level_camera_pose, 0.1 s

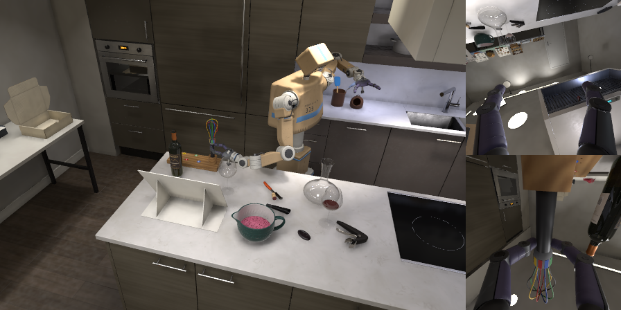R -104 1038 1743, -82 -13 56, -57 1 -82, 19, tips 0 -17 145, 0 18 145. L 878 756 2007, -8 7 -99, 98 -20 -10, 126, tips 0 75 146, 0 -74 147. Base. Camera 1190, 1 53 85, 100 -2 0
R474759686418487556443501418019t500500500i500500500 L719689752492507401598480490126t500500500i500500500 B500500500

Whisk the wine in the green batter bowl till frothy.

R474761686418487556443501418004t500531483i500454467
